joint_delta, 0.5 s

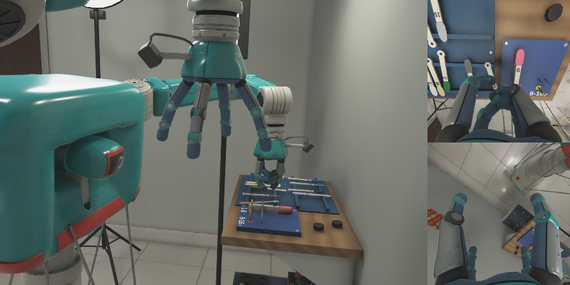R joints 117 56 -74 100 121 -99 -17, 405 -141 257, 0 0 -100, 0 100 0, 126, tips 0 -73 123, 72 0 123, 0 72 123, -72 0 123. L joints 85 72 -75 114 -83 85 25, 432 273 61, 1 1 -100, 81 -58 0, 0, tips 0 -11 107, 15 0 123, 0 16 79, -15 0 123. Torso joints 341. Base. Camera 546 -604 355, -28 94 -21, 96 29 3

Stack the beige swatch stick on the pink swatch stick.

L509529468511505474999500t500497496i501500500m500502501r500500500 B500500500
